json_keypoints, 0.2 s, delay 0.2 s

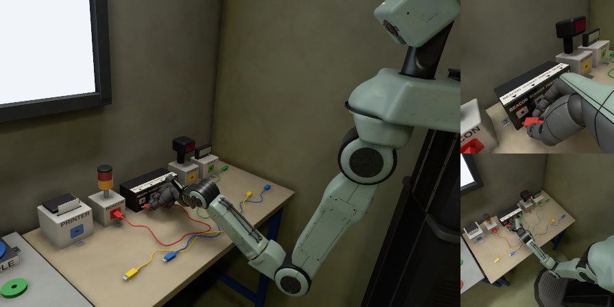R 669 -175 36, 74 12 -67, 18 -98 1, 3, tips 19 40 149, 21 72 150, 8 52 86, -13 48 76. Base. Camera 283 722 666, 14 -91 -40, -98 -19 10
{"arm": {"points": [580.4, -189.3, 115.9, 666.6, -163.2, 35.7, 670.7, -186.1, 36.1], "thumb": [19.3, 39.8, 148.9], "index": [21.1, 72.3, 150.2], "middle": [7.9, 52.1, 85.7], "ring": [-13.5, 48.4, 75.7]}, "base": [0.0, 0.0, 0.000]}

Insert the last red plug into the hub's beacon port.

{"arm": {"points": [580.3, -189.5, 118.5, 666.8, -164.9, 38.4, 670.3, -184.6, 38.7], "thumb": [19.7, 48.1, 147.0], "index": [22.0, 64.0, 148.1], "middle": [8.0, 52.4, 79.1], "ring": [-13.5, 49.4, 70.7]}, "base": [-0.1, 0.0, 0.000]}
